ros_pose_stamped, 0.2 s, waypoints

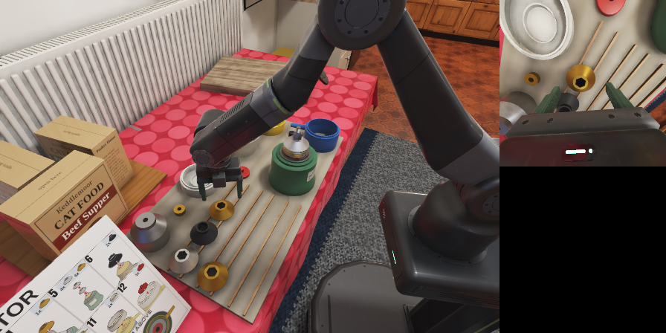R 616 -61 89, 0 0 -100, -97 -24 0, 88. Base. Camera 458 432 687, 11 -71 -69, -99 -15 0
pose: {position: {x: 0.6156, y: -0.0611, z: 0.0890}, orientation: {x: 0.788, y: -0.615, z: -0.001, w: 0.002}}
gripper: {position: 0.0880}
base: {forward: 0.0000, left: 0.0000, turn_left: 0.000}

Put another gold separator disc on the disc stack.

pose: {position: {x: 0.6211, y: -0.0576, z: 0.0759}, orientation: {x: 0.797, y: -0.605, z: -0.001, w: 0.002}}
base: {forward: -0.0001, left: 0.0002, turn_left: 0.000}
